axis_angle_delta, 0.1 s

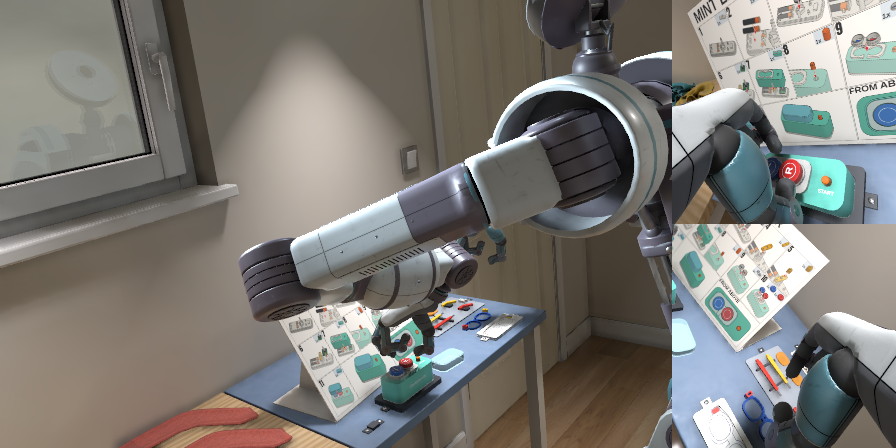R 505 -281 181, 0 0 -100, 86 50 0, 21, tips 24 29 133, 25 86 135, 9 54 92. L 479 99 90, 3 1 -100, -80 -60 -3, 21, tips 24 -29 133, 25 -87 136, 9 -54 93. Base. Camera -361 1078 740, 69 -68 -24, -72 -68 -14

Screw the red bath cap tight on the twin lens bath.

right position: 0.0 0.0 0.0; gripper: 2.0; thumb: 0.0 -0.1 0.0; index: 0.0 0.0 0.0; middle: 0.0 0.0 0.0
left position: 0.0 0.0 -0.2; gripper: 2.1; thumb: 0.0 0.0 0.0; middle: 0.0 0.0 -0.1
base: 0.0 0.0 0.0
